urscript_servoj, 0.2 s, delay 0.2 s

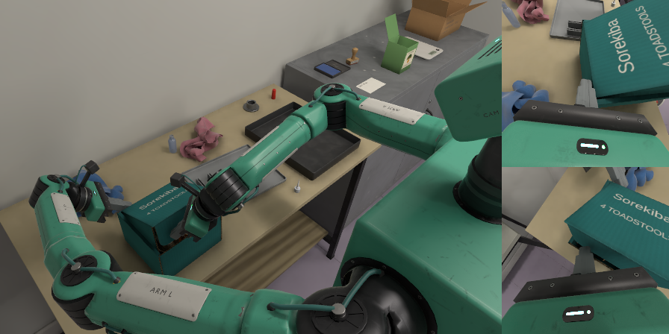R joints 80 4 -98 98 -133 62 63, 544 199 166, 43 41 -80, 68 -73 -1, 0. L joints 71 29 -81 38 -49 82 -102, 746 230 114, -14 -76 -64, -98 19 -1, 0. Torso joints 695. Base. Camera 31 467 906, 52 -52 -68, -68 -74 4
servoj([1.4033, 0.0623, -1.7104, 1.7031, -2.3170, 1.0864, 1.0954]) # right
rq_move(255) # right
servoj([1.2406, 0.4987, -1.4211, 0.6609, -0.8546, 1.4326, -1.7809]) # left
rq_move(255) # left
set_torso([0.695])
set_base([0.000, 0.000, 0.0000])

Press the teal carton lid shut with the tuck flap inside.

servoj([1.3727, 0.0595, -1.7283, 1.6976, -2.3559, 1.0783, 1.1098]) # right
servoj([1.2406, 0.4981, -1.4214, 0.6600, -0.8548, 1.4340, -1.7816]) # left
set_base([0.000, 0.000, -0.0003])
